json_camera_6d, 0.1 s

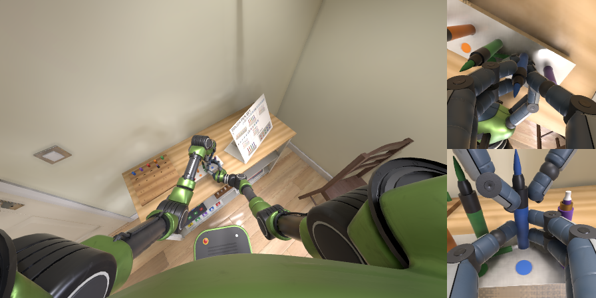R -88 92 980, -59 -62 52, 81 -50 32, 8, tips 0 -12 144, 12 13 146, -12 13 146. L -89 61 948, -7 62 78, 53 -64 55, 11, tips 0 14 145, 12 -13 146, -12 -14 146. Base. Camera 939, 0 -54 -84
{"right": {"position": [-0.088, 0.092, 0.980], "rotation": [-0.066, -0.607, -0.792, 0.806, -0.501, 0.317], "gripper": 0.008, "thumb": [0.000, -0.012, 0.144], "index": [0.012, 0.013, 0.146], "middle": [-0.012, 0.013, 0.146]}, "left": {"position": [-0.089, 0.061, 0.948], "rotation": [-0.844, -0.455, 0.284, 0.532, -0.642, 0.552], "gripper": 0.011, "thumb": [0.000, 0.014, 0.145], "index": [0.012, -0.013, 0.146], "middle": [-0.012, -0.014, 0.146]}, "base": [0.000, 0.000, 0.000]}

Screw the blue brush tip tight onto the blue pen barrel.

{"right": {"position": [-0.088, 0.092, 0.980], "rotation": [-0.066, -0.607, -0.792, 0.806, -0.501, 0.317], "gripper": 0.000, "thumb": [0.000, 0.011, 0.132], "index": [0.012, -0.006, 0.137], "middle": [-0.012, -0.004, 0.138]}, "left": {"position": [-0.088, 0.061, 0.949], "rotation": [-0.848, -0.453, 0.275, 0.525, -0.646, 0.554], "gripper": 0.003, "thumb": [0.000, 0.010, 0.145], "index": [0.012, -0.009, 0.147], "middle": [-0.012, -0.010, 0.147]}, "base": [0.000, 0.000, 0.000]}
